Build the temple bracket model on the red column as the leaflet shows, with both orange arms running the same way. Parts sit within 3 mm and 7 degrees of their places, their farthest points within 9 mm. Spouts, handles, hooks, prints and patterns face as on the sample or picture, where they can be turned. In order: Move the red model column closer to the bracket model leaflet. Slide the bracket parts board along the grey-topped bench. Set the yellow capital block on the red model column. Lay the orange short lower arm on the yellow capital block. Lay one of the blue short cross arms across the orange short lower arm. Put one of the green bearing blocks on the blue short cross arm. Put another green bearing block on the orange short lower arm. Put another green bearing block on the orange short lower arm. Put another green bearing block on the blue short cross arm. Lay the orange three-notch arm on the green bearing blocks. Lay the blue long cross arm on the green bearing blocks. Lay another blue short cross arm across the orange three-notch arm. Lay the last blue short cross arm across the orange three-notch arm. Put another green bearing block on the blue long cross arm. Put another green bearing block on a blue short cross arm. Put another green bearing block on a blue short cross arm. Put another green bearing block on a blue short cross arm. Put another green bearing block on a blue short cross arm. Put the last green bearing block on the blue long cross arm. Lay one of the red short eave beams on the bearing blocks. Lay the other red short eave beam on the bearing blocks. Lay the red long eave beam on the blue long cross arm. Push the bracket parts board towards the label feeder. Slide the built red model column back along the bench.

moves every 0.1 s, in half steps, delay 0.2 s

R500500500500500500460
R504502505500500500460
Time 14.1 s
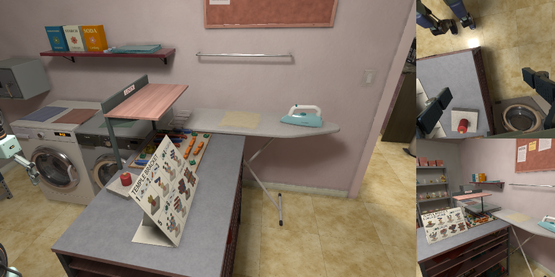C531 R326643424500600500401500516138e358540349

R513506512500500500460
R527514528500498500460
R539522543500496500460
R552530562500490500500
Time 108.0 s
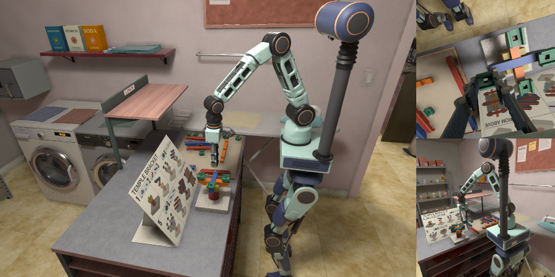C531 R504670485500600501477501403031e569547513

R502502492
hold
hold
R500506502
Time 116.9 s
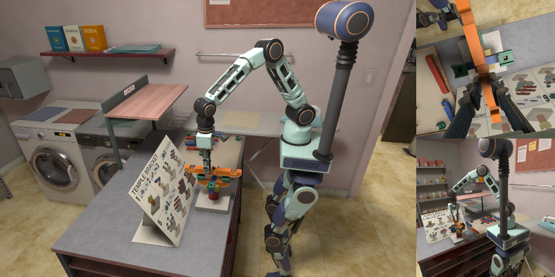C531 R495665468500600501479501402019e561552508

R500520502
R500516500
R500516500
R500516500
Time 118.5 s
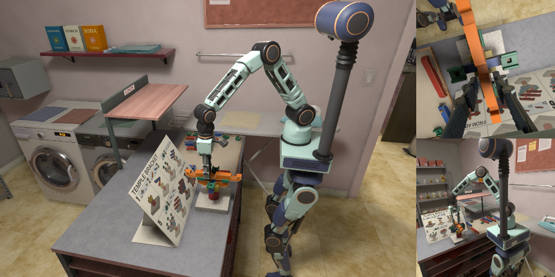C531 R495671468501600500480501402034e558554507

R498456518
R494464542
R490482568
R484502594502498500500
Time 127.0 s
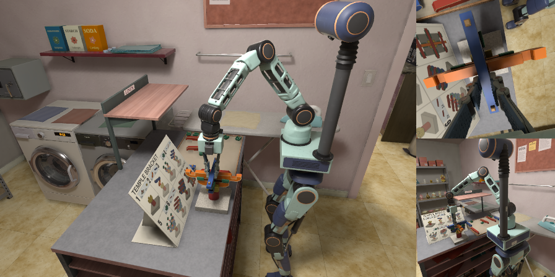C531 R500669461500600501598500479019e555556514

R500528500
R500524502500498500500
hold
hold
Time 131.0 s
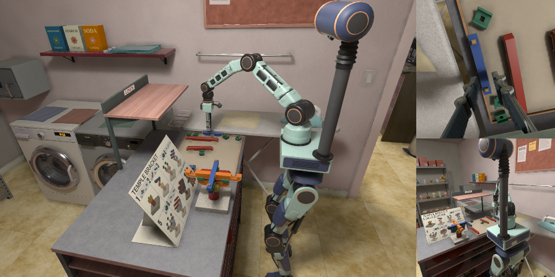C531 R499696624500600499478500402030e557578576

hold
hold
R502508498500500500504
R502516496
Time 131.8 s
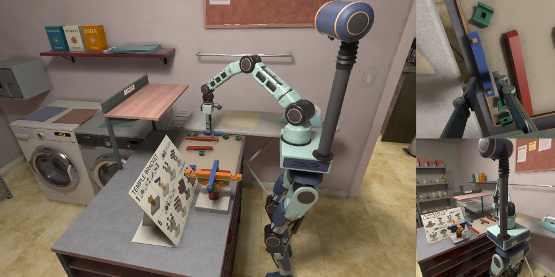C531 R499699625500600500477500403034e556581577

R500516500
R500510500
hold
hold
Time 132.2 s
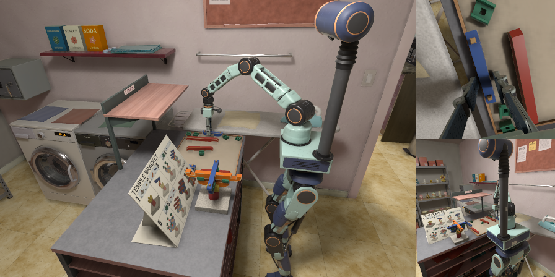C531 R499705625500600500477500403034e554584578

hold
R500500500500500500476
hold
hold
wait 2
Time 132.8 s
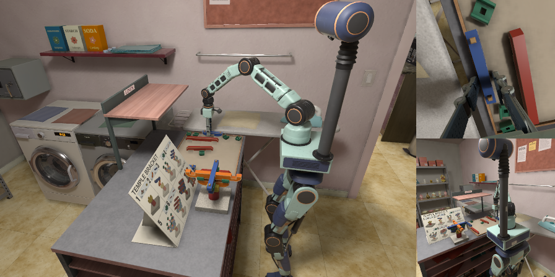C531 R499705625500600500477500403027e554584579

hold
R500492500
R500482500
R498462492
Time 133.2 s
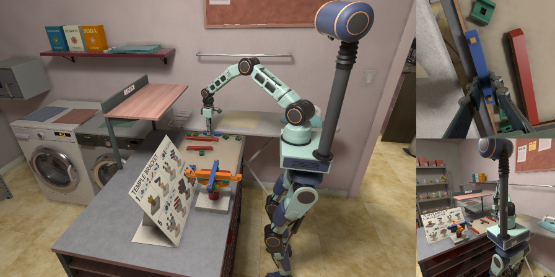C531 R499705625500600500477500403019e554584579

R496440482500498500500
R488424456500494500500
R478420426500490498500
R470428402498484496500e508448450
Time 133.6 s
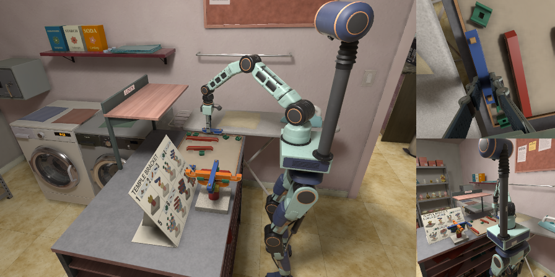C531 R499700624500600500477500403019e556579576

R465438388498478498500
R467450384498472498500
R467456378498468496500
R471460378498466496500
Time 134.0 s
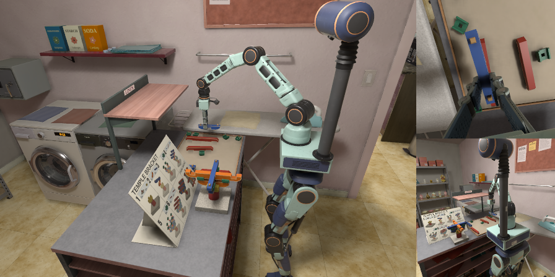C531 R493682604501600500489500401019e558567565

R481462376498466498500
R495464376498466498500
R507464374498464496500
R517464374498464496500
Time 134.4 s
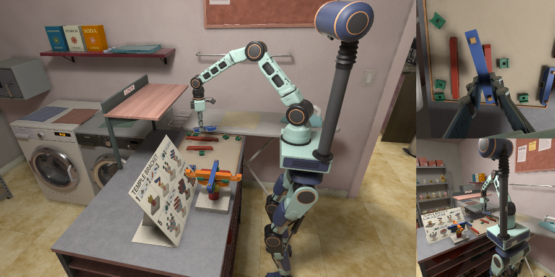C531 R487673577502600500514500401019e558560553

R525466376496466498500
R533468378496466498500
R541468378496466496500
R549468380498466496500
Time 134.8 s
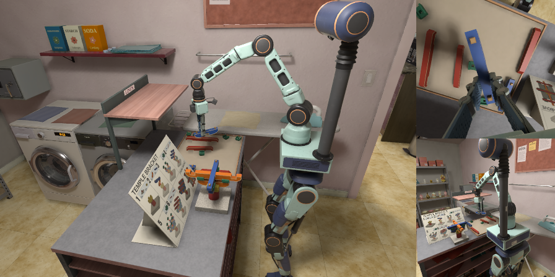C531 R490665550504600500539498408019e564552542

R553470384498466496500
R557474384496464496500
R557478384496464496500
R557482382496466496500
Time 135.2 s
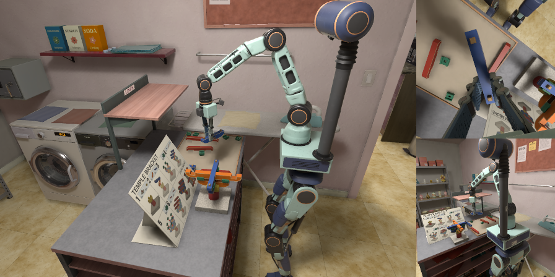C531 R498659527505600500559497419019e573545533

R555486380496466496500
R553492380496466498500
R549502378494466498500
R545510378494466498500
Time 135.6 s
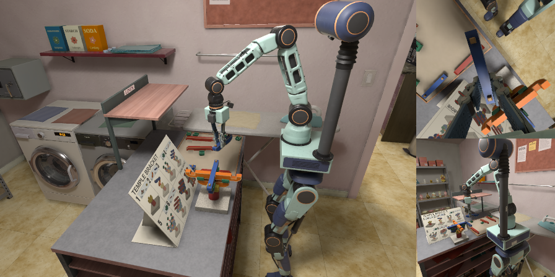C531 R512654498508600500580493440019e579542525

R539520380494466496500
R533528390496468498500
R524532408496474498500
R516528432496482498500e456522486
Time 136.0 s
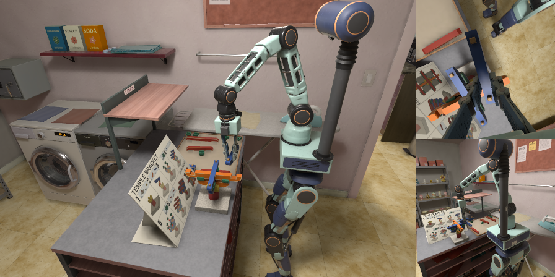C531 R522656472510600499593491463019e576543519

R508520456496488500500
R504512478496492500500
hold
R500500500500500500500
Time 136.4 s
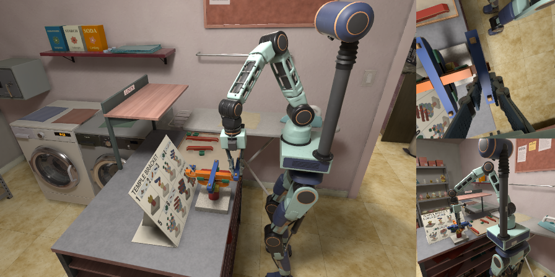C531 R526662457511599499597489477019e567548515

hold
hold
R498506502
R494514504500502498500
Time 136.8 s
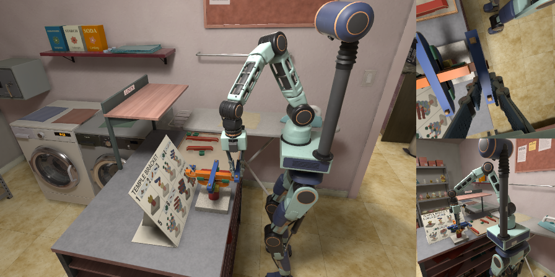C531 R526663455511599498597489480019e566548515

R492518504
R488516502
R486516502
R484518504
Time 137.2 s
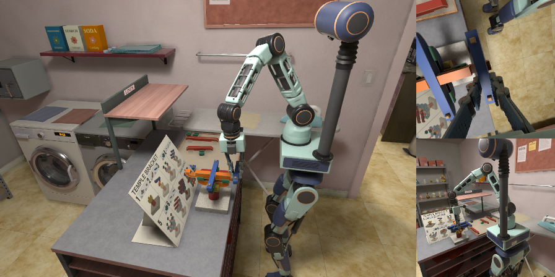C531 R525666456512599498597488479019e564549515

R480518504
R480514504500500504500
R486512502502500518500
R494510500504498528500
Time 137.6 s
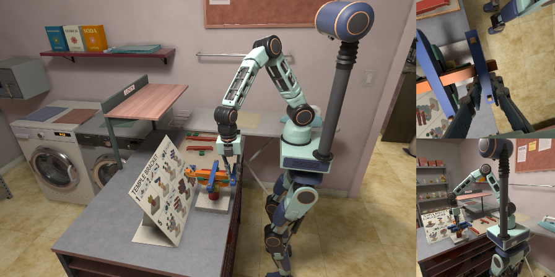C531 R522669456512599498597488479019e561551515

R496514502502498518500
R492518502500500498500
R490518502498500496500
R490516502500500504500
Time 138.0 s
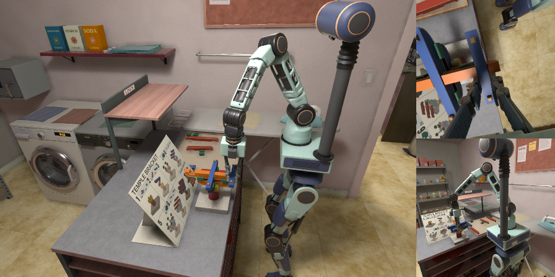C531 R521671456500600500598500479019e565549512

R492512502
R494510502500498500500
R502504502
R512498500498500498500
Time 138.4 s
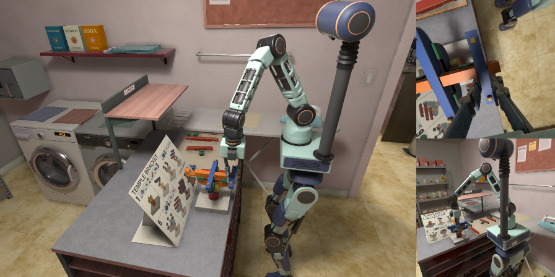C531 R521672456500600501598500478019e564550512

R512496498
hold
R502498500
hold
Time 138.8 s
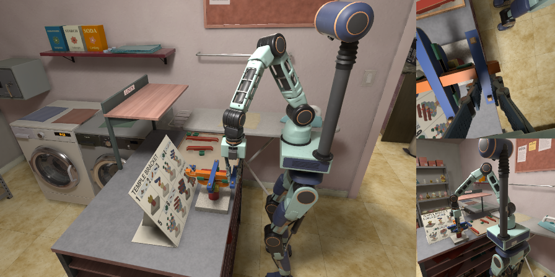C531 R523672456501600500598499479019e565549512

hold
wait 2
R504498500
hold
hold
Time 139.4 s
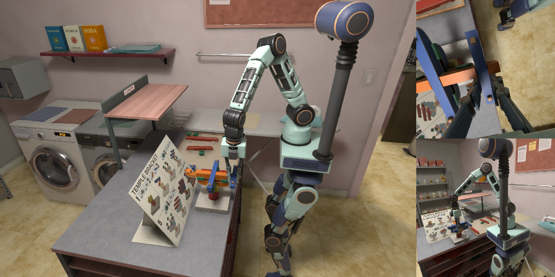C531 R523672456502600500598499479019e565549512

hold
R500500500500500500517
hold
hold
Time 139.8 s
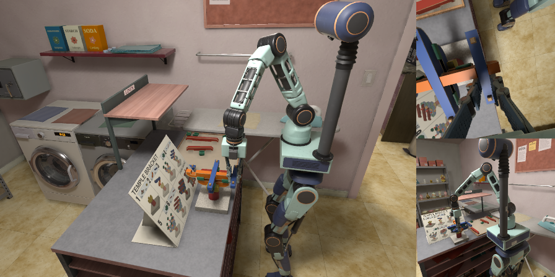C531 R523672456501600500598499479020e565549512

R500500500
hold
R500498500
R500492500
R500480500
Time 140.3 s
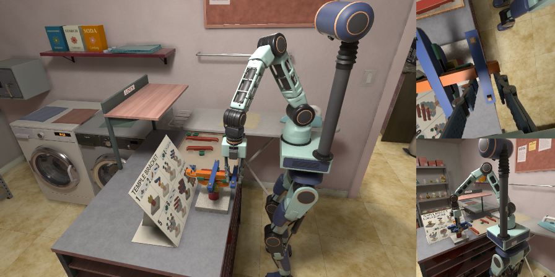C531 R523671456501600500598499479036e565549512

R496466504
R490454512
R476444532500506500500
R458438558498516500500
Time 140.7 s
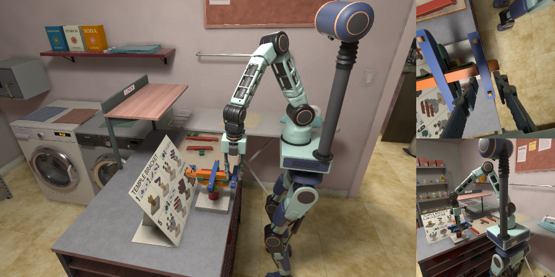C531 R523666457501600500598499479036e568547513

R442438578496528500500
R432444594494542500500
R430464600494554498500
R431488606492564498500
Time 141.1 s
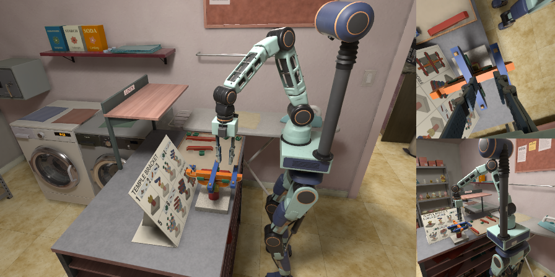C531 R514654468501600498595499468036e575544519

R430514604492570498500
R436534598490570496500
R440550590490570496500
R446564586490568494500
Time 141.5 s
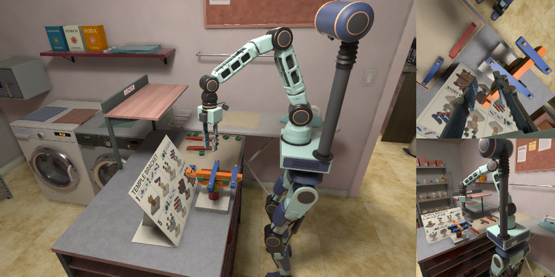C531 R498652493500600491565493424036e574544525

R446574582490568494500
R444584580490566494500
R442592574490558494500
R438596566492548494500
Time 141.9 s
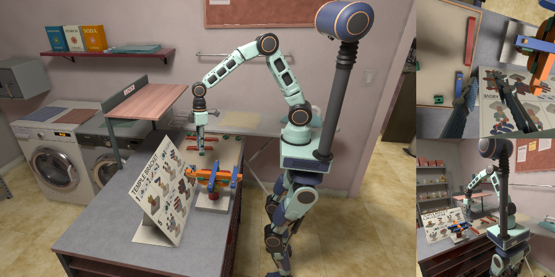C531 R486666512498599483518484403036e564550533

R440594554494536496500
R448582538498520498500
R460562522500510500500
R472540512
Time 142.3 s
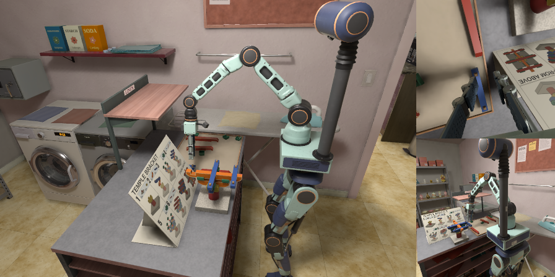C531 R474687525497598478486478404036e548564541

R484520504
hold
hold
hold
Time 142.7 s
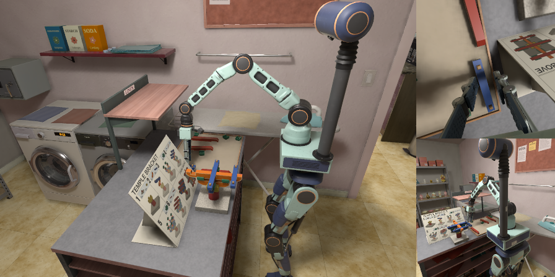C531 R469694528497598478483478404036e541572543

R500500500
hold
R498502500
hold
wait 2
